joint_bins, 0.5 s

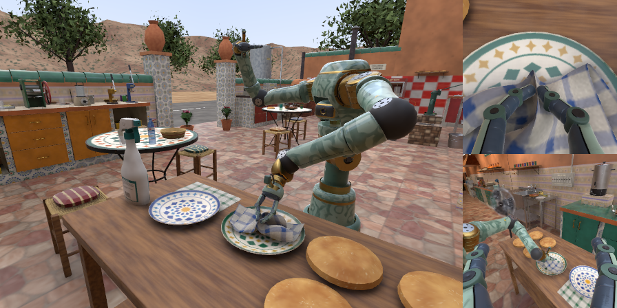R joints 75 33 -13 95 -55 82 -113, 367 -91 1307, -8 99 -7, 100 8 2, 83, tips 0 -50 96, 0 49 97. L joints 70 72 -102 111 -163 70 22, 395 370 849, 53 50 -68, 69 -73 0, 0, tips 0 2 98, 0 -9 99. Torso joints 384. Camera 509 889 1167, -8 -96 -28, -100 8 0

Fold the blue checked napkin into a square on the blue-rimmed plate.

128 128 128 128 128 128 128 255 128 128 128 128 128 128 129 125 130 114 153 111 114 0 128 132 130 128 125 130 128
